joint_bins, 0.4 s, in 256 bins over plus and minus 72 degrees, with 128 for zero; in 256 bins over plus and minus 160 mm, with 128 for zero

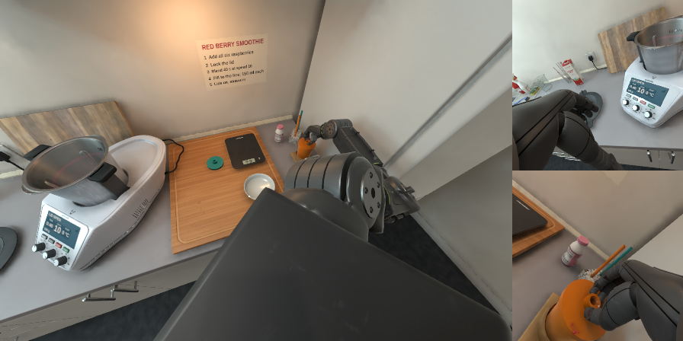R joints -43 35 59 89 58 -47 -3, 208 -689 126, 11 -3 -99, 72 -68 10, 15, tips 13 26 104, 19 55 105, 5 53 104, -9 37 47, -18 35 42. L joints 71 67 -59 86 89 -67 13, 574 364 352, -7 -24 -97, -99 15 3, 78, tips 12 6 105, 17 -85 105, 3 -85 105, -11 -85 102, -24 -85 87. Torso joints 941. Base. Head -57 54. Camera 90 -58 693, 33 -50 -80, -84 -55 0

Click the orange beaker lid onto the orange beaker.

130 129 126 124 129 130 126 1 128 134 124 128 126 127 128 125 127 128 128 128 128 128 128 129 127 128 128 127 127 129 246 128 128 128 128 128 128 128 128 128 128 128 128 128 128 128 127 128 128 128 128 128
